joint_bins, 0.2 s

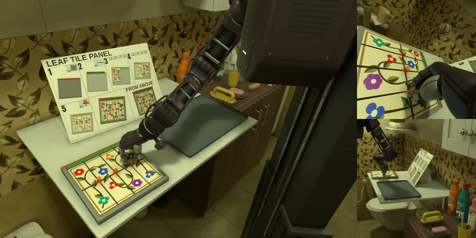R joints 19 30 -71 105 -10 -71 72, 386 -54 44, 4 -5 -100, 100 7 4, 6, tips 12 30 105, 20 48 105, 5 50 106, -8 34 50, -18 34 46. Torso joints 928. Base. Camera 229 502 577, 3 -83 -55, -100 -7 5

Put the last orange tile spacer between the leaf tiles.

128 128 128 128 128 128 128 0 128 128 128 128 128 128 128 128 128 128 128 128 128 128 128 128 128 128 128
